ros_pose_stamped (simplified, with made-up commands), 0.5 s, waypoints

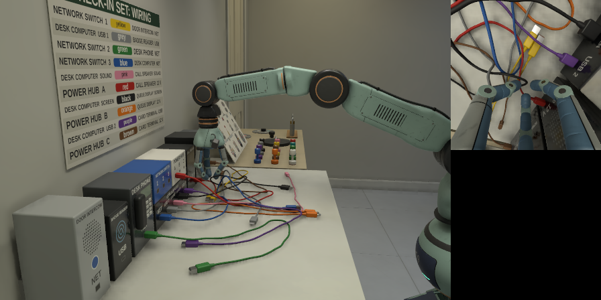R 647 -59 57, -1 0 -100, 100 -8 -1, 19, tips 0 -18 147, 15 8 147, -15 8 147. Base. Camera 394 1000 381, 18 -96 -22, -98 -19 -1
pose: {position: {x: 0.6468, y: -0.0588, z: 0.0572}, orientation: {x: -0.736, y: -0.677, z: 0.003, w: 0.004}}
gripper: {position: 0.0187}
thumb: {thumb_x: 0.0000, thumb_y: -0.0178, thumb_z: 0.1470}
index: {index_x: 0.0151, index_y: 0.0085, index_z: 0.1466}
middle: {middle_x: -0.0147, middle_y: 0.0085, middle_z: 0.1467}
base: {forward: 0.0000, left: 0.0000, turn_left: 0.000}

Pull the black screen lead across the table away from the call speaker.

pose: {position: {x: 0.6468, y: -0.0588, z: 0.0432}, orientation: {x: -0.735, y: -0.678, z: 0.002, w: 0.004}}
gripper: {position: 0.0073}
thumb: {thumb_x: 0.0000, thumb_y: -0.0118, thumb_z: 0.1470}
index: {index_x: 0.0111, index_y: 0.0065, index_z: 0.1466}
middle: {middle_x: -0.0097, middle_y: 0.0055, middle_z: 0.1467}
base: {forward: 0.0000, left: -0.0005, turn_left: 0.000}
